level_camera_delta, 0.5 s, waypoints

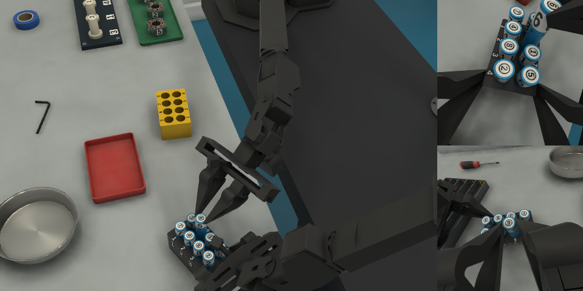R -21 687 461, -54 65 -53, -70 0 71, 17. L -3 746 404, -41 77 49, 77 1 64, 61. Camera 780, 0 75 66, 100 0 0

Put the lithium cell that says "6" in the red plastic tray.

R483445513499504500497 L500500500500500500496
